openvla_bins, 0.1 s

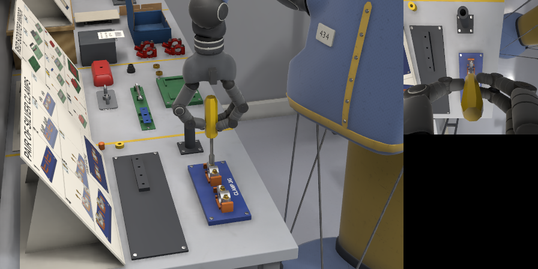R 19 -16 1412, 2 87 49, 99 -10 13, 19, tips 0 -22 158, 15 19 160, -15 19 160. Base. Camera 813, -2 -87 -49

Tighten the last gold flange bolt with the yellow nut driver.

129 127 128 130 160 145 6 128 128 128 128 128 128 128 128 128 128 128 128
